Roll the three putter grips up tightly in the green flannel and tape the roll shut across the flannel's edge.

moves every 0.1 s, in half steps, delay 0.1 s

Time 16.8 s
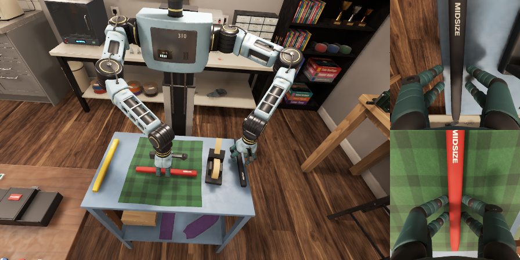C547 R477671345500600500496500400021t519482631i519519631m481518631r481482631e425591397 L562671364500600500400500504040t519528631i519472631m481472631r481528631e598581423

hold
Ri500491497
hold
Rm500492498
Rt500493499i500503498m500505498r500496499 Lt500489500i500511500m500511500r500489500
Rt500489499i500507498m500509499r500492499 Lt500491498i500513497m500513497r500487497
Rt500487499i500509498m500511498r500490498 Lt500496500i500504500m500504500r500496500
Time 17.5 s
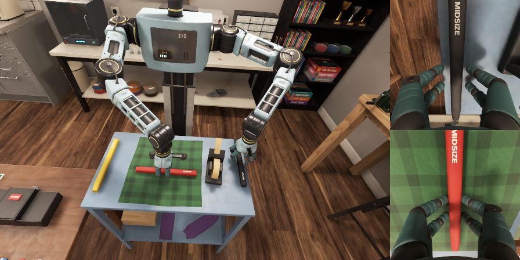C547 R477671345500600500496500400022t519481631i519518631m481519631r481481631e425591397 L562671364500600500400500504037t519526631i519473631m481473631r481527631e598581423

Rt500492500i500509500m500509500r500491500 Lt500499500i500503500m500503500r500497500
Ri500507501 Lt500489497i500516495m500516495r500484495
Rm500503501r500496501 Lt500478490i500532484m500532484r500468484
Ri500503501 Lt500473487i500538477m500538477r500462477
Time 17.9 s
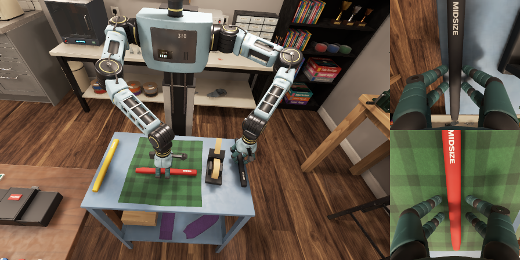C547 R477671345500600500496500400043t519469631i519528630m481529630r481471631e425591397 L562671364500600500400500504022t519519631i519481631m481481631r481519631e598581423

Lt500478489i500532481m500532481r500467481
R498482504 Lt500482492i500529484m500529484r500471484
R496454504 Lt500483493i500527486m500527486r500473486
R486426505 Lt500484493i500525487m500525487r500475487
